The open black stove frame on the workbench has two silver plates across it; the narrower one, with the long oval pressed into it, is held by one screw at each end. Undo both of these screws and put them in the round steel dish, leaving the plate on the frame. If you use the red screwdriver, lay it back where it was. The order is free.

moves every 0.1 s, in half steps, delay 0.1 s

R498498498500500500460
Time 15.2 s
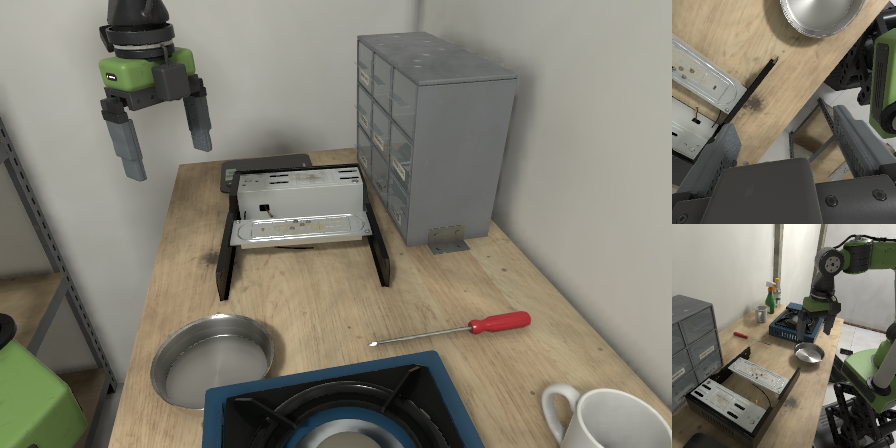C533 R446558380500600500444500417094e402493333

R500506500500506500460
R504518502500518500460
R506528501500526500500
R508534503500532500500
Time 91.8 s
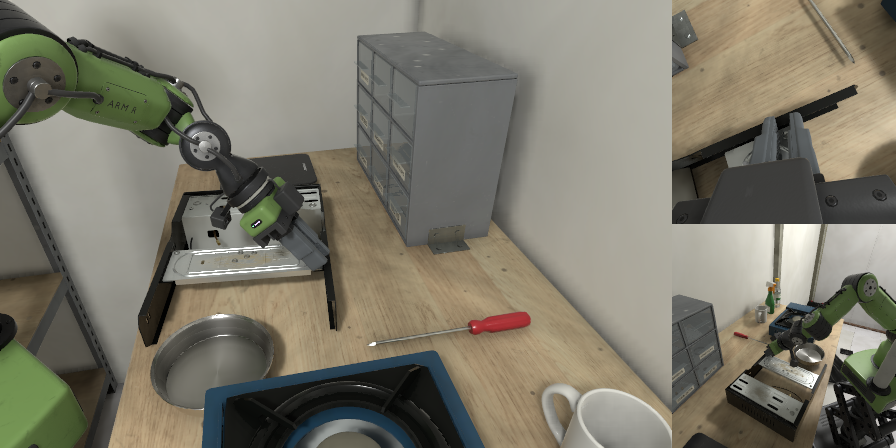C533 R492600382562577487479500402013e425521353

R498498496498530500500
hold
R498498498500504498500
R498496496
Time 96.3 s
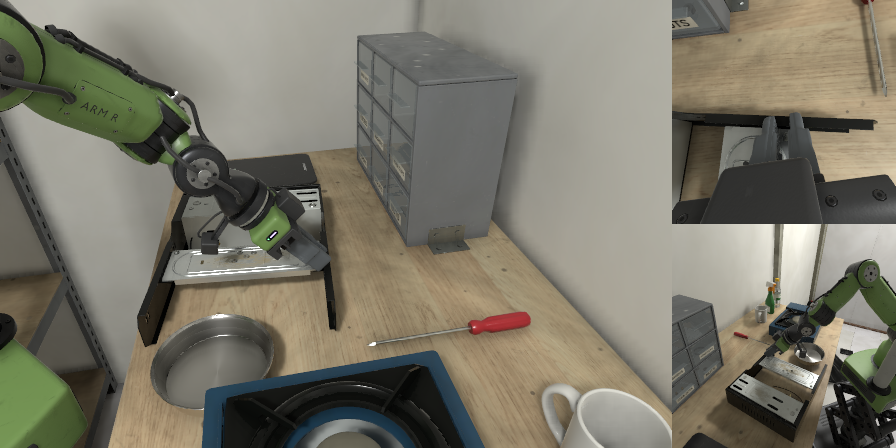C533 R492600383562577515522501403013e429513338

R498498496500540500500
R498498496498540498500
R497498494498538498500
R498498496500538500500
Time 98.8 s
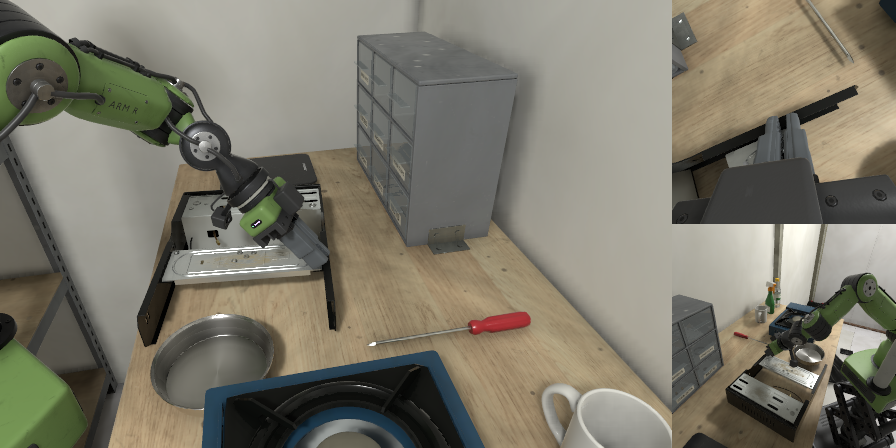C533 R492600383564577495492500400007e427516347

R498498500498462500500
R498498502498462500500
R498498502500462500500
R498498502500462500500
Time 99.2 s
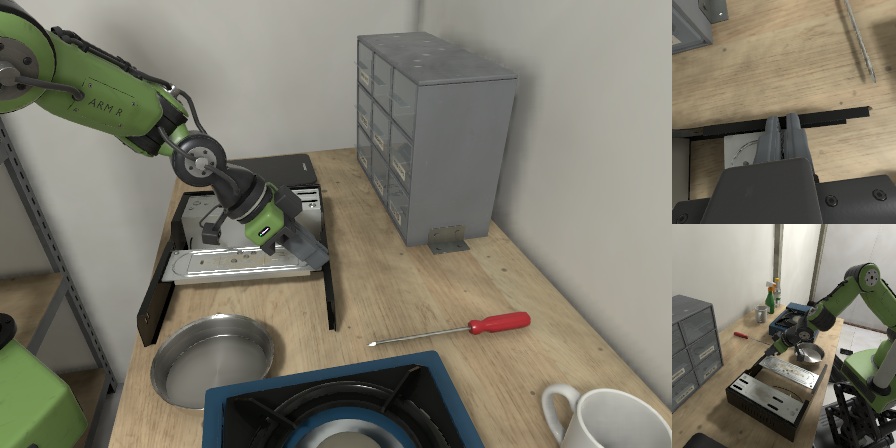C533 R492600383563576513521500402007e429512337

R498498500500462500500
R496498500498462500500
R496498500498462500500e518500456
R496498500500464500500
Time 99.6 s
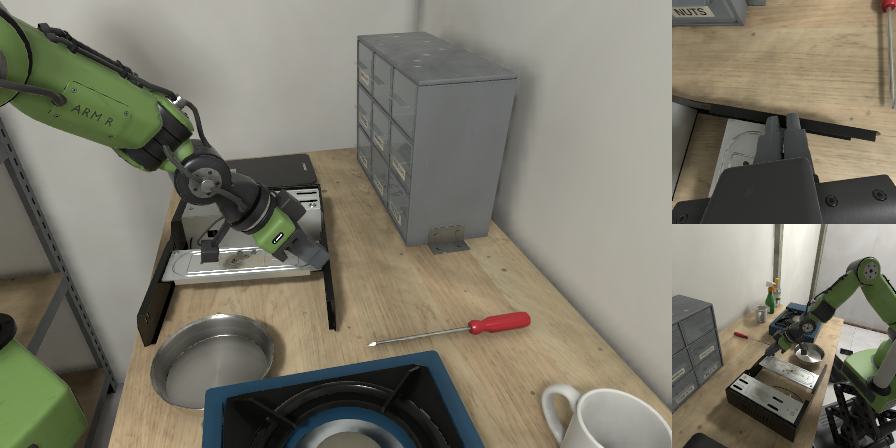C533 R492600384556577531548500412007e431510327

R498498500500478500500
hold
hold
R498498498500500498510
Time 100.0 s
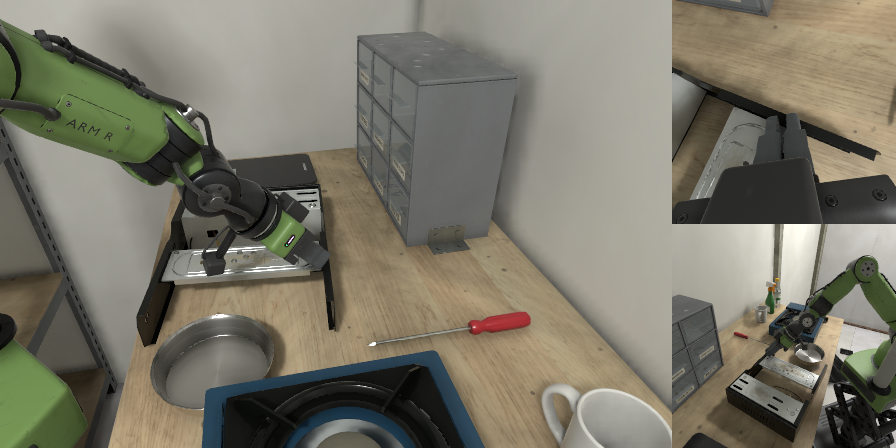C533 R492600384551577538559500420007e433510324

R498498498500500498506
R500498498500500500500
hold
R498498498500502500500
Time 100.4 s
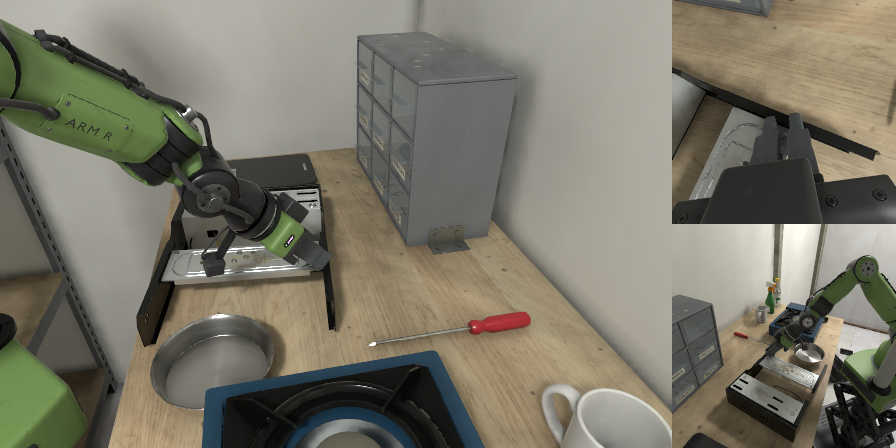C533 R492600384552576539560500420017e433510324

R500498498500516500500
R498498498500532500500
R498496498500538500500
R498496498500540500500
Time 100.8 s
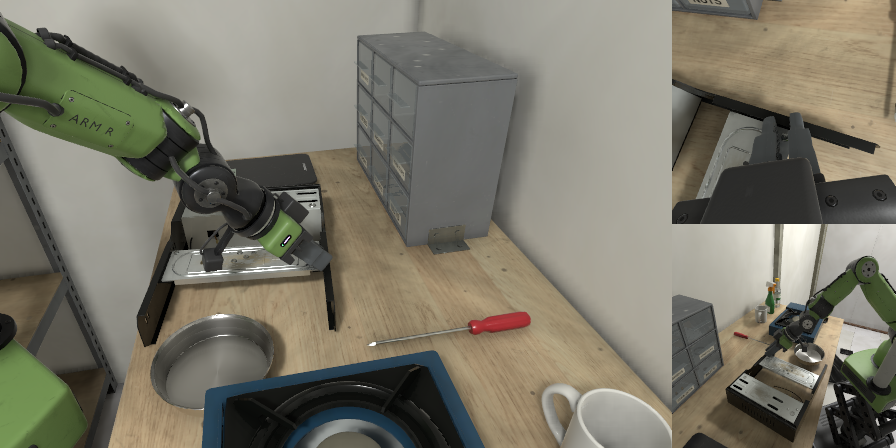C533 R492600384557577530546501411013e431511330

R500498496500540500500
R500498496500540498500
R497496494498538498500
R497496494498538500500
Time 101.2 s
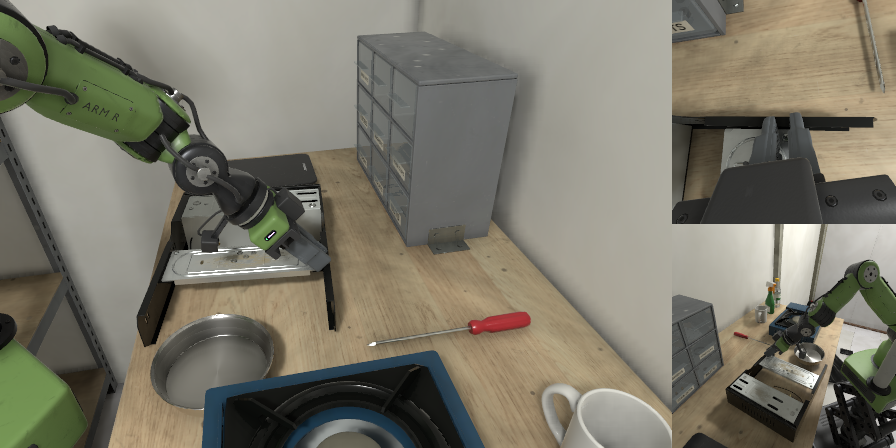C533 R492600383563576512519501402013e428513340

R498496496500540500500
R498498496500540500500
R498498496500538500500
R498498496500538500500
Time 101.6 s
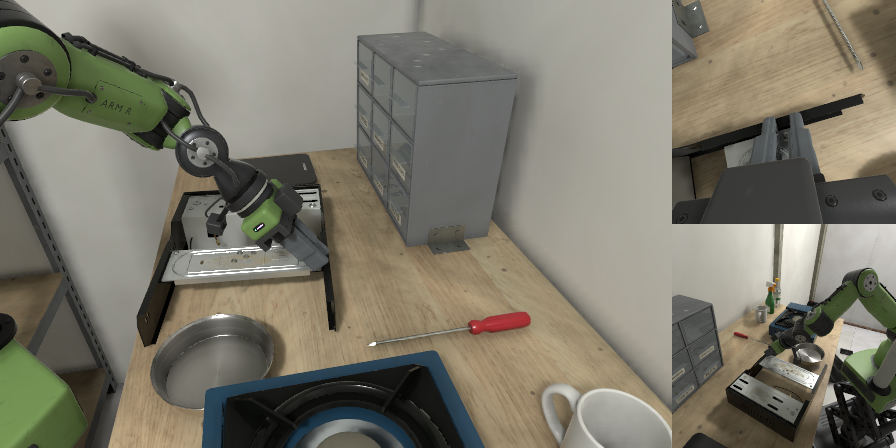C533 R492600382564577493489500401013e427519349

R498498496500540498500
R497498494498536498500
R498498496498522500500
hold
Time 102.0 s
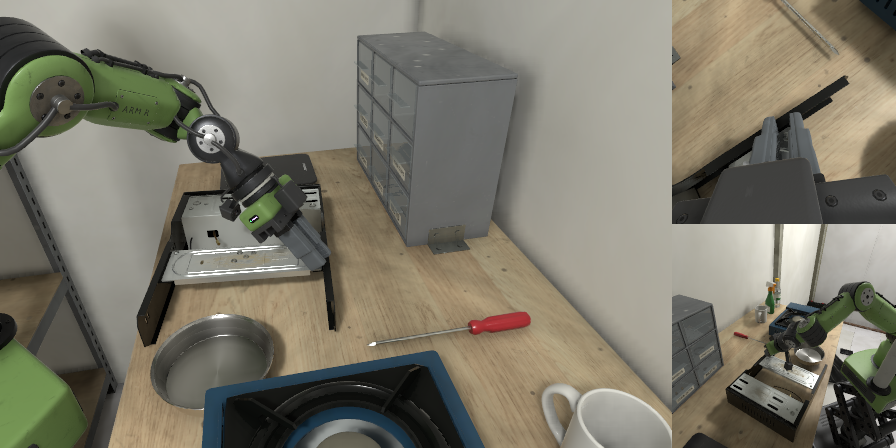C533 R492600382560577476463500407013e425526358

hold
R498496498
R498496500500500498487
hold
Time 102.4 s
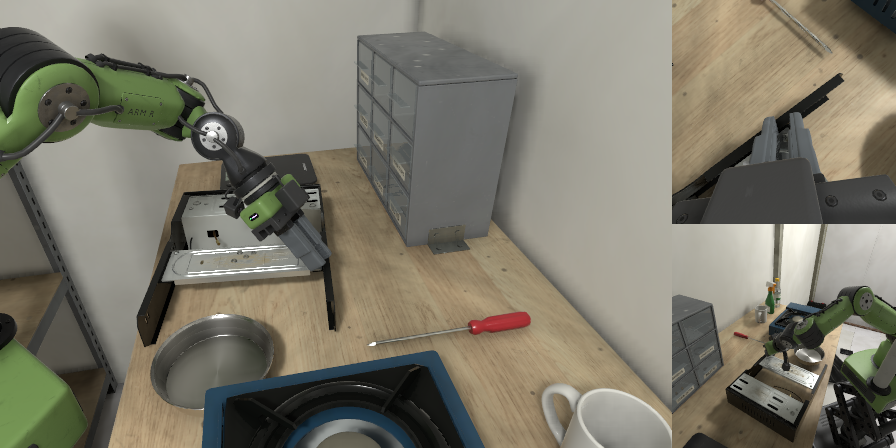C533 R492600382559577475462500408013e425527358

hold
hold
hold
hold
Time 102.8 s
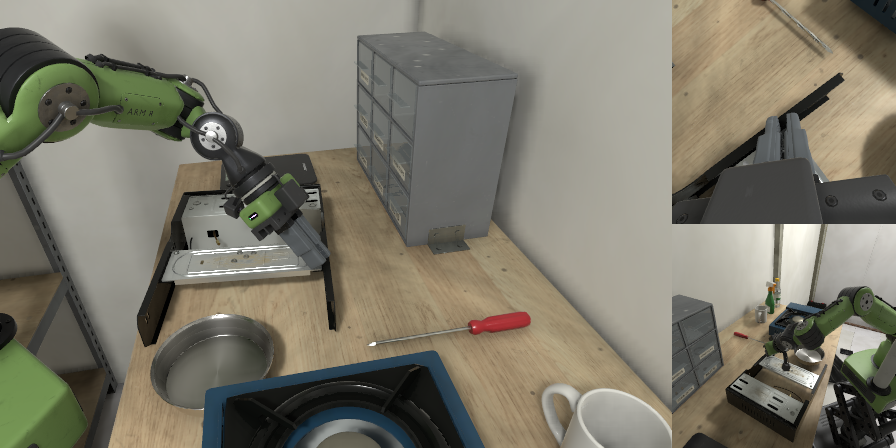C533 R492600382560576475462500408007e425527359

R500498498502496500500
R500498498500484500500
R500498500500470500500
R498498500500462500500
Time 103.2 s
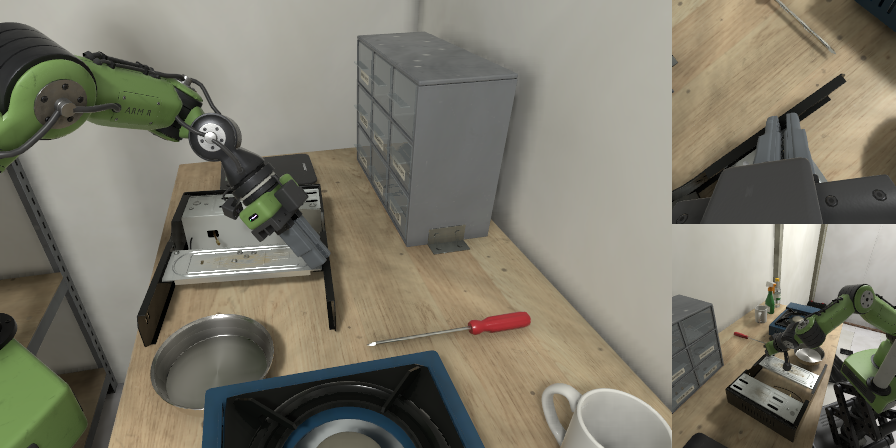C533 R492600382562576480470500405007e426522354

R498498500500460500500
R498498500500462502500
R498498500498462502500
R498498502498462500500
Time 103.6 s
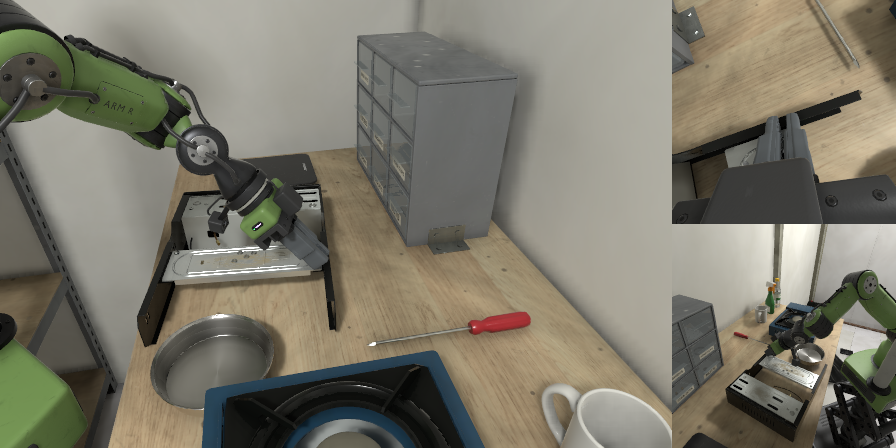C533 R492600383564577500499501400007e427515344

R498498502500462500500
R496498502500460500500
R496498502500460500500
R496498500498462500500
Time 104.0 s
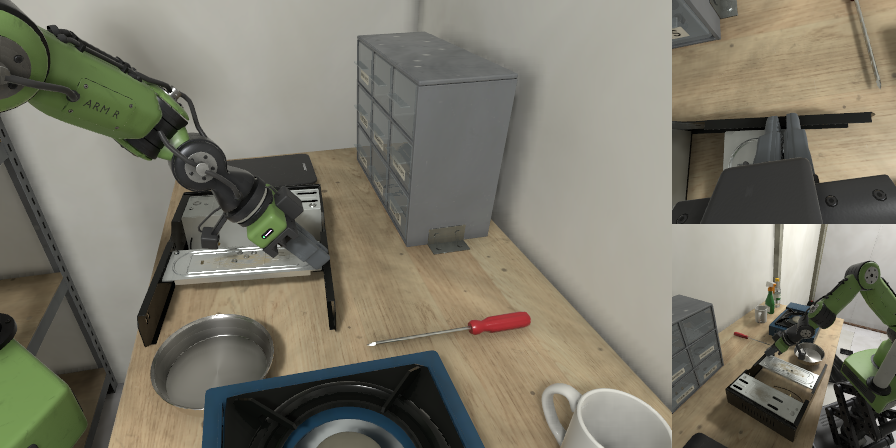C533 R492600383562576519528501404007e429511334

R496498500498462500500
R496498502500462500500
R496498502500464500500
R498498500500478500500
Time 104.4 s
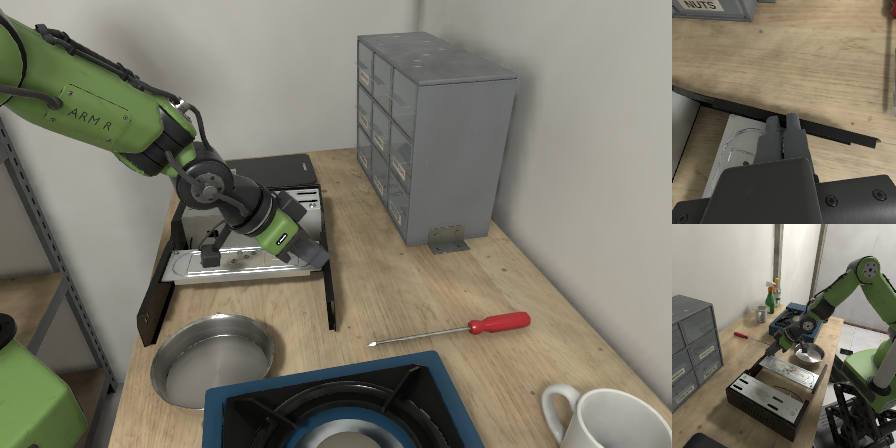C533 R492600384554576536554501416007e432510325

hold
R498498498498500498500
hold
hold
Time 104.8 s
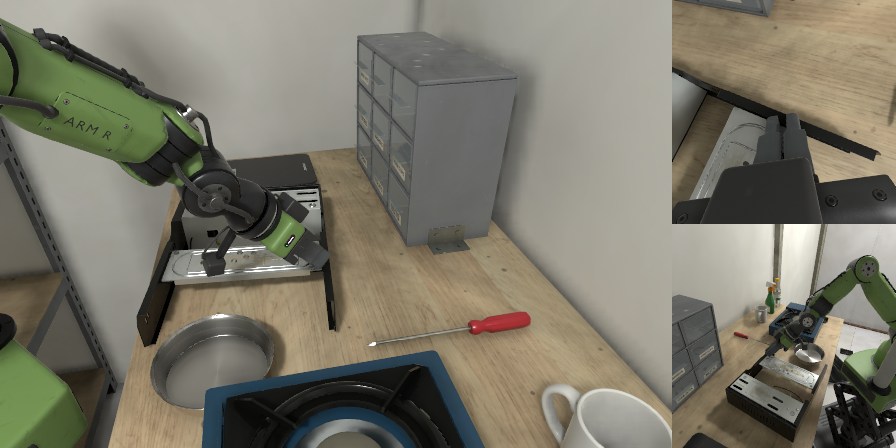C533 R492600384552576538560500420007e432510325

hold
hold
R498498498500500500510
R498498498500500500506
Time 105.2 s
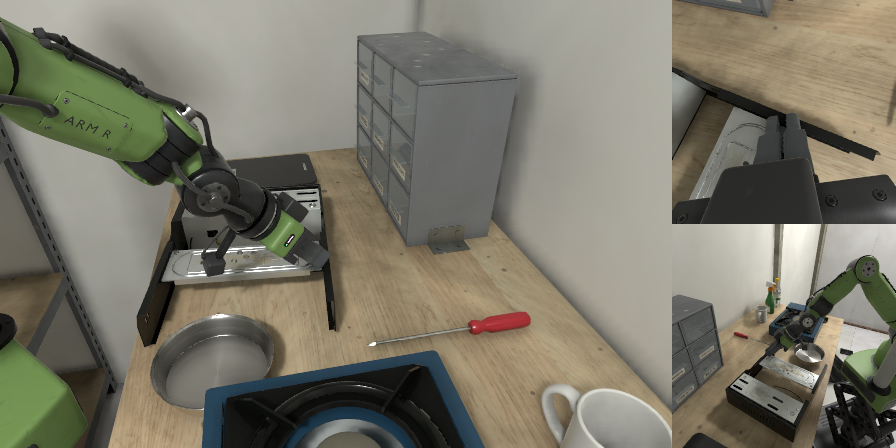C533 R492600384552576538560500420007e432510325

hold
hold
hold
hold
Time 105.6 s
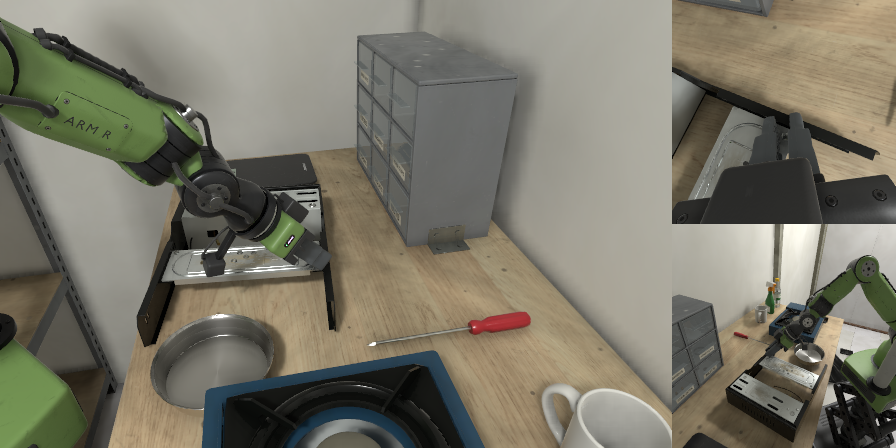C533 R492600384552576538560500420013e432510325

R498496500500510500500
R500496498500524500500
R500496498500534500500
R498498498500540500500
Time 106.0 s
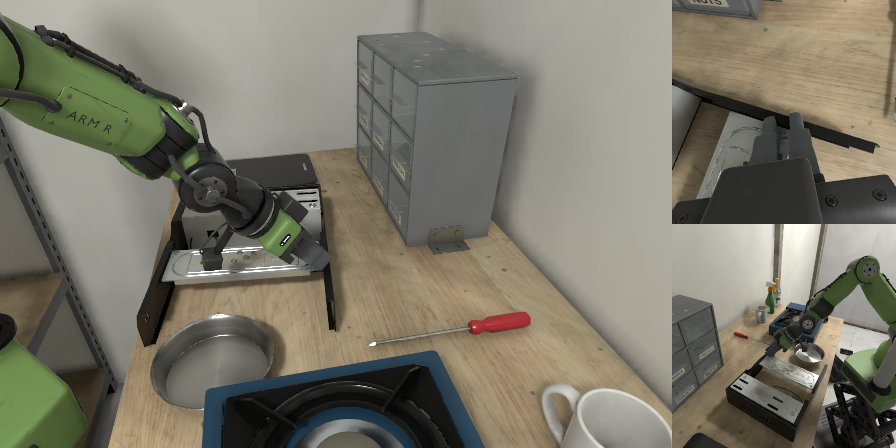C533 R492600384557577530547500412013e431510329

R498498496500540500500
R498498496500538498500
R500498496500540498500
R500496496500540500500
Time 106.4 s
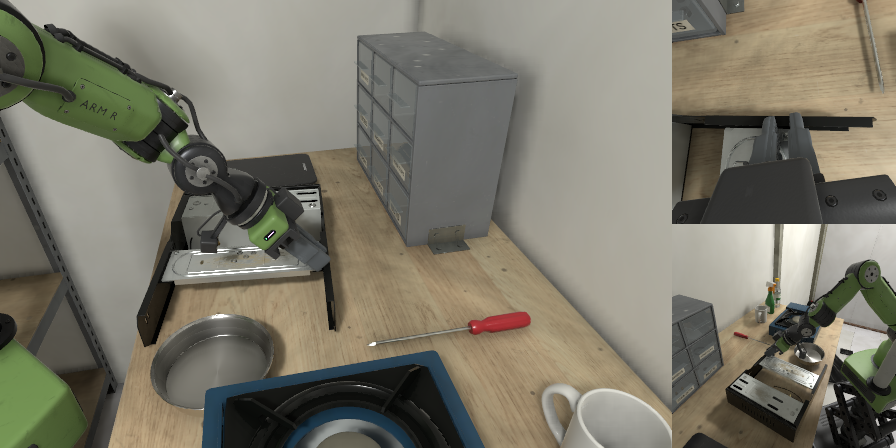C533 R492600383563576512519500402013e428513339

R498498496500538500500
R498498496500538500500
R498498496500540500500
R497496494500540500500
